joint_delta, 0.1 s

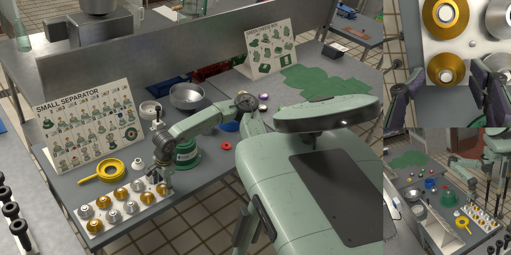R joints 10 104 -88 122 -77 84 0, 474 319 39, 0 0 -100, 93 38 0, 66. Torso joints 606. Base. Camera -403 522 1130, 72 -25 -65, -26 -96 8

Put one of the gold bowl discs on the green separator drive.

R500497494502493496502500 B500500500
